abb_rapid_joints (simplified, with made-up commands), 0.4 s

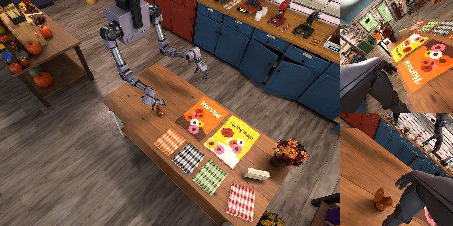R joints 13 0 84 37 -94 -83, 451 -169 150, 0 0 -100, 5 100 0, 88, tips 15 -5 125, 25 98 125, 5 99 125, -15 99 122, -38 96 106. L joints 15 2 99 2 -77 0, 556 281 280, 0 0 -100, -100 0 0, 96, tips 15 12 123, 26 -105 124, 5 -106 125, -16 -106 122, -40 -102 103. Torso joints 660. Base. Camera 1205 -802 1494, -38 41 -83, 72 69 0
T_ROB_R: MoveAbsJ [12.8,0.3,84.5,37.4,-94.3,-83.4], v10, fine, tool0;
T_ROB_R: g_MoveTo 87.8;
T_ROB_R: Set_thumb [15.1,-4.7,124.6];
T_ROB_R: Set_index [25.2,97.7,125.1];
T_ROB_R: Set_middle [5.0,98.5,125.3];
T_ROB_R: Set_ring [-15.4,98.8,121.8];
T_ROB_R: Set_little [-38.4,96.1,106.1];
T_ROB_L: MoveAbsJ [14.6,1.7,99.3,1.6,-76.9,0.3], v10, fine, tool0;
T_ROB_L: g_MoveTo 96.0;
T_ROB_L: Set_thumb [15.0,12.0,123.1];
T_ROB_L: Set_index [25.9,-105.4,124.4];
T_ROB_L: Set_middle [5.0,-106.2,125.3];
T_ROB_L: Set_ring [-16.1,-106.3,121.7];
T_ROB_L: Set_little [-39.7,-102.0,103.2];
Set_torso [659.8];
Set_base [0.0,0.0,0.0];

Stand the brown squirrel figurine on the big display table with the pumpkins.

T_ROB_R: g_MoveTo 87.5;
T_ROB_R: Set_thumb [15.2,-4.8,123.8];
T_ROB_R: Set_index [25.0,97.8,125.1];
T_ROB_R: Set_middle [5.0,99.3,125.3];
T_ROB_R: Set_ring [-15.8,98.6,121.8];
T_ROB_R: Set_little [-38.5,96.4,106.7];
Set_base [1.7,29.7,0.0];
